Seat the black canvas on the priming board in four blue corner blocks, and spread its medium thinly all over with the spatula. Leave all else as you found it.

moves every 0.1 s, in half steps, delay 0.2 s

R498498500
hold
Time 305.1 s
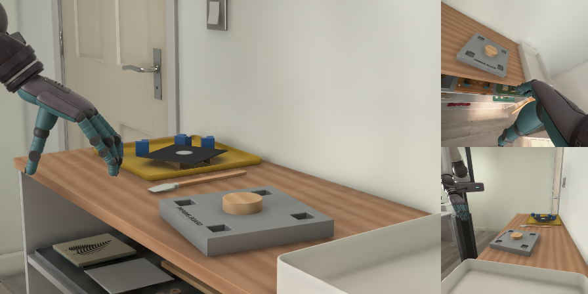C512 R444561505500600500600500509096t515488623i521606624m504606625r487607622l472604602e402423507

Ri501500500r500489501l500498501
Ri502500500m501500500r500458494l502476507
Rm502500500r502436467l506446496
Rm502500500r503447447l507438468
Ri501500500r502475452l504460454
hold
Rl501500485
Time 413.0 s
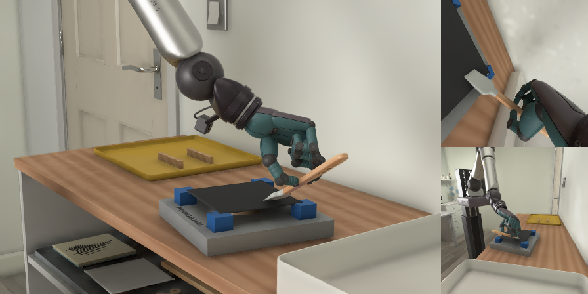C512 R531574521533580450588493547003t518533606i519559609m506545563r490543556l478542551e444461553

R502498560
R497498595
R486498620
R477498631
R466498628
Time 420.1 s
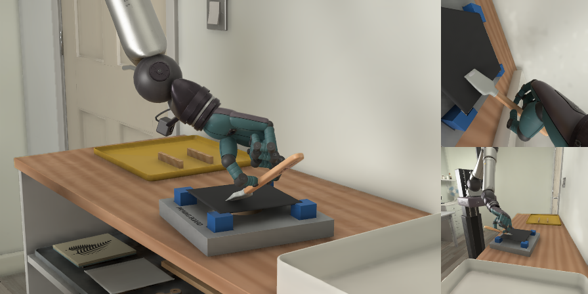C512 R515574530534578448588492547003t517533606i519559609m506545563r490543556l478542551e440457569

R499498609
R506500580
R520500540
R533500505
R547498463
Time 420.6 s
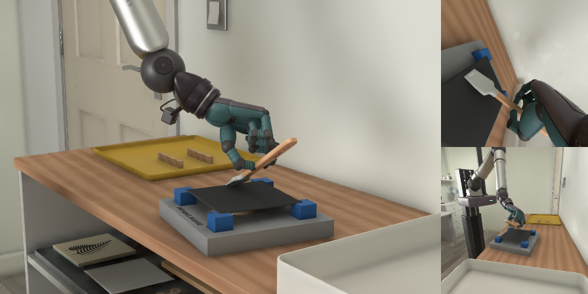C512 R515574550534578448588492547003t517533606i519559609m506545563r490543556l478542551e436458585

R558498432
R567498405
R574498390
R574498390
R572498397
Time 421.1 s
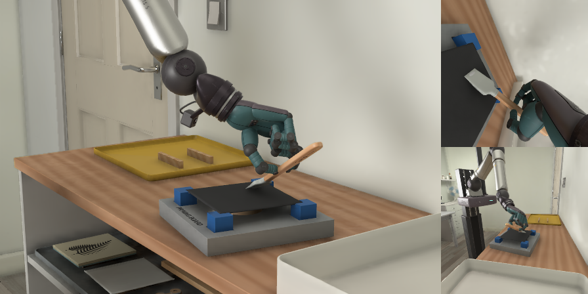C512 R527574538534578448588493547003t517533606i519559609m506545563r490543556l478542551e442461574

R560498418500500498500
R549496443
R526498481
R508498515
R487498552
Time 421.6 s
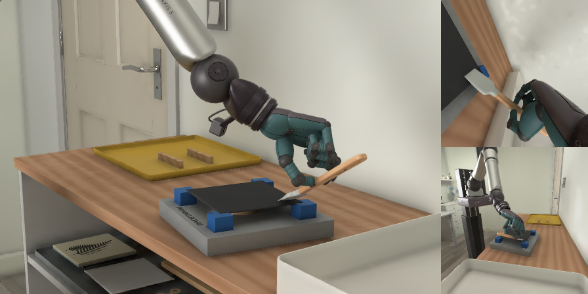C512 R538574523534578448588492547003t517533606i519559609m506545563r490543556l478542551e447465558

R470498579
R454498601
R445498614
R441498612
R440498604
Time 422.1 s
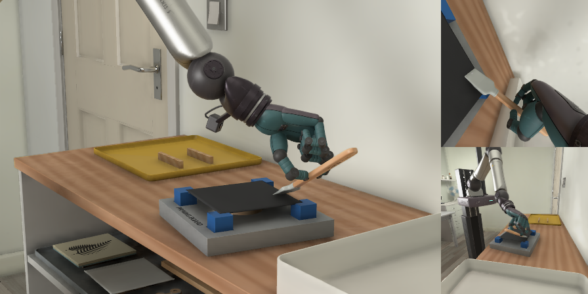C512 R533574538535578448588492547003t517533606i519559609m506545563r490543556l478542551e444464572

R450498581
R461498558
R475498533
hold
hold
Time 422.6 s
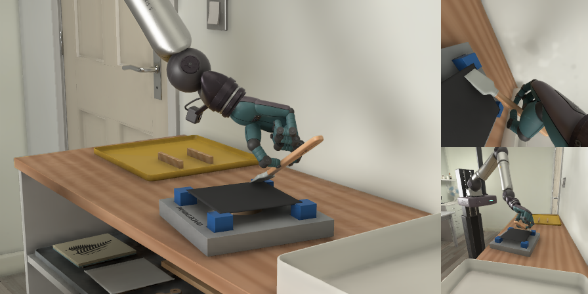C512 R525574554535578448588492547003t517533606i519559609m506545563r490543556l478542551e438462588

hold
hold
R498478498
R496458500500498500500
R489446511500490504500
R480450526501480508500
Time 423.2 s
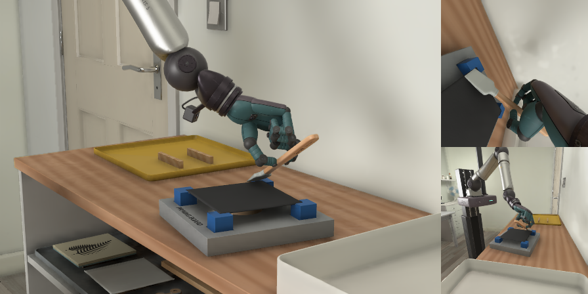C512 R524573555535578448588492547003t517533606i519559609m506545563r490543556l478542551e436460589

R472468541501468512500
R465486554504460516500
R462500560504454518500
R460506564504452520500
R458508564504450520500
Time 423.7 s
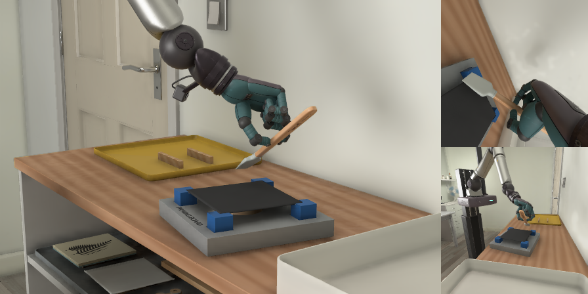C512 R520566562538581455579497561003t517533606i519559609m506545563r490543556l478542551e432450576

R458510566504450520500
R458510566506450520500
R458512564506452520500
R463510558506456516500
R471506549503462514500
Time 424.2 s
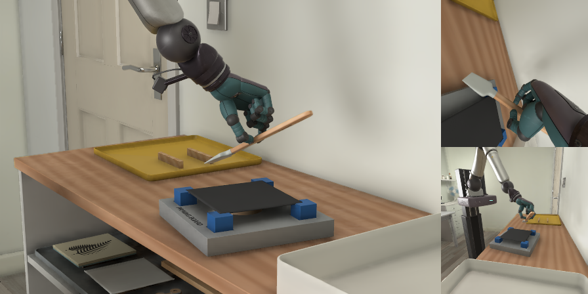C512 R512569576539587470555505584003t517533606i519559609m506545563r490543556l478542551e432448553

R476502545505466510500
R474500547505466512500
R471500553505460514500
R466502562506456518500
R462502568506452518500
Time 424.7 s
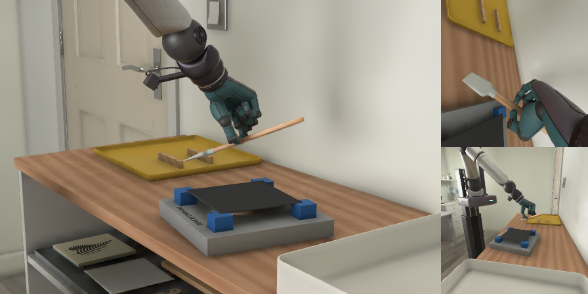C512 R507571587536591481531507595003t517533606i519559609m506545563r490543556l478542551e436467518

R461506570506450520500t501504498
R459508570506450520500
R460510568506450520500
R460510568504452518500
R460510568504452518500
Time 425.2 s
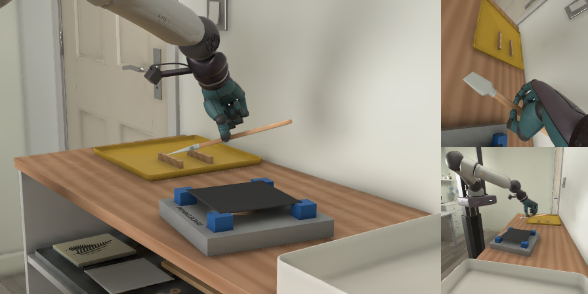C512 R500573600528596495498506600004t518533606i519559609m506545563r490543556l478542551e441491509

R460512568504452518500
R460512568504452520500e542570556
R460514568504452520500e540570562
R460520568504452520500
R462530568504452518500
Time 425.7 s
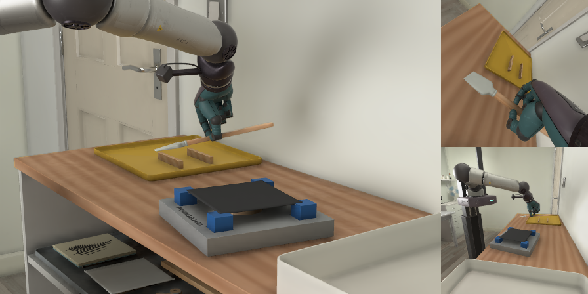C512 R492576614516599505466501594004t518533606i519559609m506545563r490543556l478542551e449504517

R467554557504460516500
R476578545503468512500
R484594526
R491598511500490504500
R494582503e500550518
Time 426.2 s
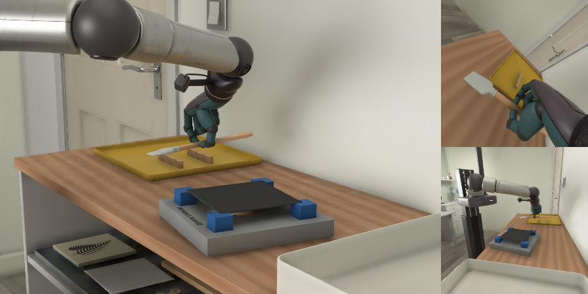C512 R486585626503599510441493581004t518533606i519559609m506545563r490543556l478542551e455517531

R496562498e499544514
R498546498
R498536498t500504498i501494496
R498526498t500501499i500497499
Rt500499500i500501500
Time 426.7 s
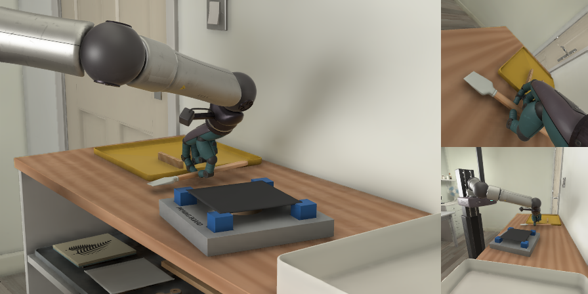C512 R486599627501599510439493579004t518533606i519559609m506545563r490543556l478542551e455525534

Rt500496501i500503500
Rt500495501i500505500
Rt499492501i499510499m500499505r500500503l500500502
Rt499491501i499507499m500499506r500498506l501498505
Rt499491501i499504499m500501507r500496505l500498503
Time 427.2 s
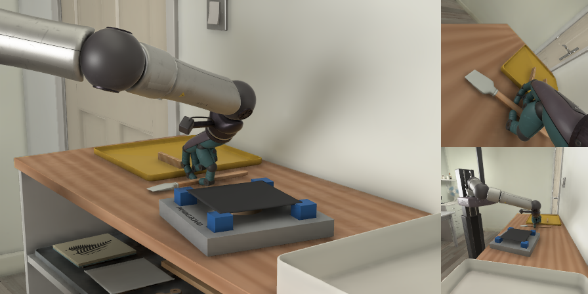C512 R485602627502599510439493579009t518530607i518563609m506545563r490543556l478542551e455526534

Rt499494500m500500506r500498505l501498505
Ri500499500m500500505r500501503l500500503
Rt499498500m500499504r500501503
Rt499499499r500500502l500500502
Rt499500500r500499502
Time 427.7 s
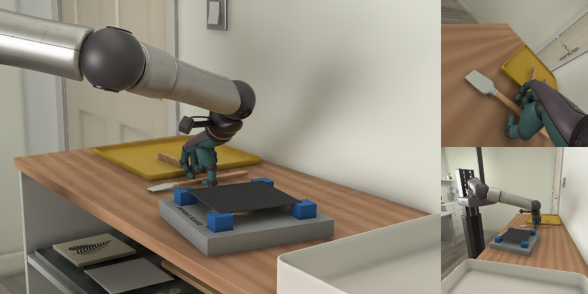C512 R485602627502599510439493579019t517521606i517568608m506544573r490541563l478540557e455526534

hold
Rt501501501
R498496500t501501501l501500501
R498480500t501502500
R498458498
R491432495t501503500
R481416488t500503500
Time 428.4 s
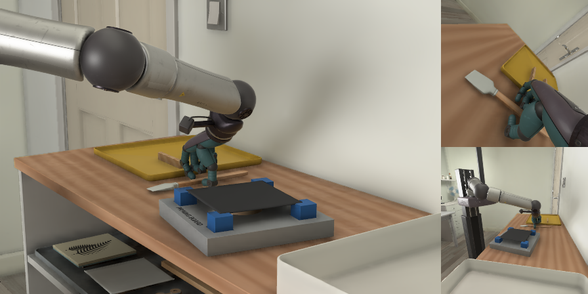C512 R485601627502599510439493579017t517523606i517568608m506543574r490540566l479540560e455525534

R462406478e489444451
R445402467e482440437
R443412467e480448440
R449428471
R466456481
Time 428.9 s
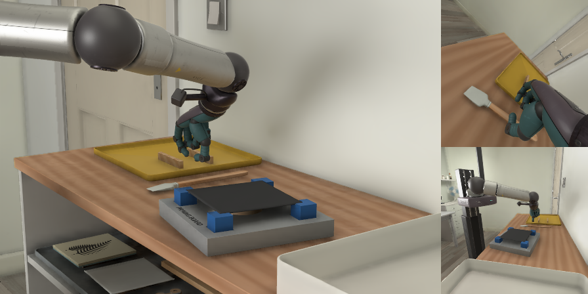C512 R480584624502599511439493579014t517526606i517568608m506543574r490540566l479540560e453514525

hold
hold
R496496498
hold
hold
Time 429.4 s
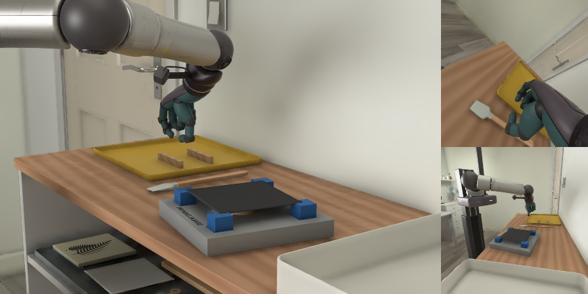C512 R475577621502599510439493579014t517526606i517568608m506543574r490540566l479540560e451510521

hold
hold
hold
hold
hold
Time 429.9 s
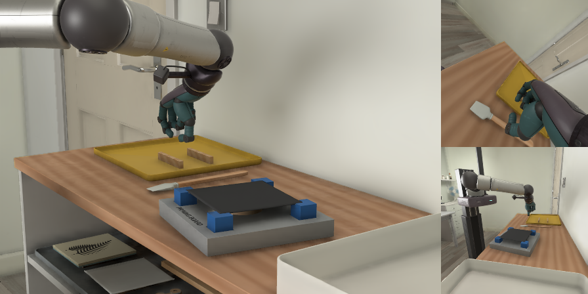C512 R474577621502599510439493579014t517526606i517568608m506543574r490540566l479540560e451510521

hold
hold
hold
hold
hold
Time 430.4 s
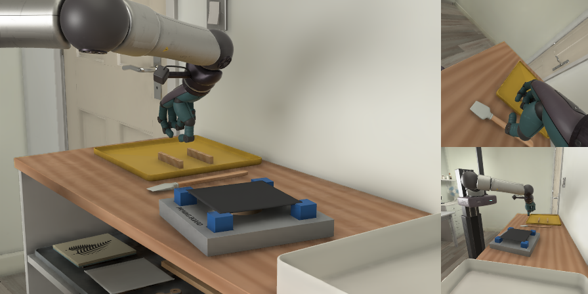C512 R474577621502599510439493579014t517526606i517568608m506543574r490540566l479540560e451510521

done
